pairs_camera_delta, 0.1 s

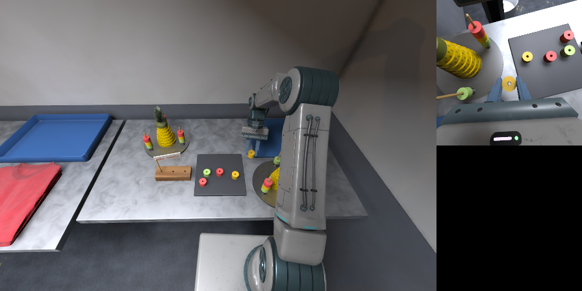R 151 33 792, -8 95 32, -99 -12 10, 29. Base. Camera 716, 0 -67 -75

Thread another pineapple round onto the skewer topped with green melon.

position x=+45 y=-22 z=-27 rotation rx=-0.1 ry=-1.6 rz=-2.0 grip=-9 | base forward=+0 left=+0 turn_left=+0.0
